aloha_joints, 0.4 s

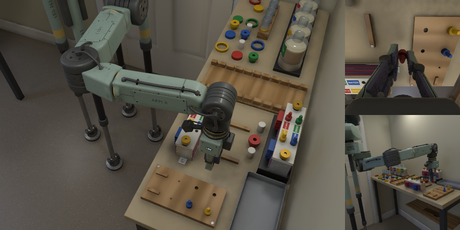R joints 59 97 -85 90 97 -95 5, 765 -130 90, 1 0 -100, 44 -90 1, 16. Torso joints 594. Base. Camera 1058 -512 889, -48 40 -78, 65 76 -1
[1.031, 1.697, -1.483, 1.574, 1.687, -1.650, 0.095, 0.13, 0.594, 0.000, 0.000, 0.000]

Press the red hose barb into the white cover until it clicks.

[1.162, 1.761, -1.379, 1.878, 1.811, -1.692, 0.292, 0.00, 0.594, 0.000, 0.000, 0.000]
